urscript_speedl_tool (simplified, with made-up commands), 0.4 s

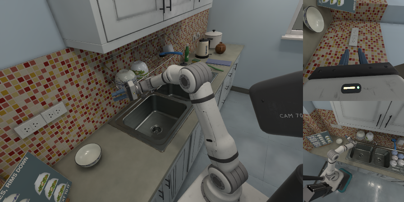R -245 474 699, -93 10 -36, -4 -98 -18, 28. Base. Camera 1630, -5 59 80, 100 8 0

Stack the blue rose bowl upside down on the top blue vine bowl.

speedl(in_tool([0.121, -0.081, 0.121, 0.06, 0.49, -1.12]), a=5)
rq_move(190)
set_base([0.000, 0.000, 0.000])
